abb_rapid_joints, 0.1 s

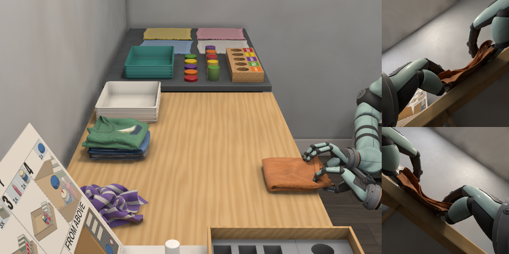R joints 37 39 -74 106 -58 -78 138, 488 -53 17, 89 30 -34, 34 7 94, 17, tips 13 27 103, 18 59 105, 3 55 105. L joints 32 36 -67 105 -63 -71 134, 489 48 16, 89 -30 -35, -34 7 -94, 5, tips 14 -35 101, 18 -52 104, 3 -53 103. Torso joints 189. Base. Camera 811 1187 662, 0 -92 -40, -100 0 0
T_ROB_R: MoveAbsJ [37.4,38.6,-73.7,106.0,-58.1,-78.4,138.0], vmax, fine, tool0;
T_ROB_R: g_MoveTo 17.3;
T_ROB_R: Set_thumb [13.1,27.1,103.2];
T_ROB_R: Set_index [17.5,58.6,105.5];
T_ROB_R: Set_middle [3.2,55.2,105.4];
T_ROB_L: MoveAbsJ [32.3,35.7,-67.4,105.4,-63.4,-71.4,134.0], vmax, fine, tool0;
T_ROB_L: g_MoveTo 5.2;
T_ROB_L: Set_thumb [13.9,-34.8,101.2];
T_ROB_L: Set_index [17.5,-51.7,103.7];
T_ROB_L: Set_middle [3.4,-53.4,103.4];
Set_torso [189.4];
Set_base [0.0,0.0,0.0];

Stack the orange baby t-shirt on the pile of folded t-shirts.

T_ROB_R: MoveAbsJ [37.2,38.6,-73.7,105.9,-57.5,-78.0,137.9], vmax, fine, tool0;
T_ROB_R: g_MoveTo 20.7;
T_ROB_R: Set_thumb [12.7,22.1,104.3];
T_ROB_R: Set_index [17.6,58.7,105.3];
T_ROB_R: Set_middle [3.2,49.8,105.4];
T_ROB_L: MoveAbsJ [32.1,35.8,-67.5,105.6,-63.0,-71.2,133.4], vmax, fine, tool0;
T_ROB_L: g_MoveTo 0.0;
T_ROB_L: Set_thumb [13.9,-40.8,99.7];
T_ROB_L: Set_index [17.1,-45.4,102.1];
T_ROB_L: Set_middle [3.4,-50.9,103.8];
Set_base [-0.1,0.0,0.0];
